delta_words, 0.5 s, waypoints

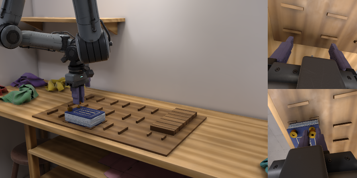R -237 368 1143, 1 100 0, 53 0 85, 19. L -267 362 1352, 0 100 0, -54 0 -84, 94. Base. Camera 452, 0 27 96, 100 0 0

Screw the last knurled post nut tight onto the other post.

R down 11 close 6 L right 0 B500500500
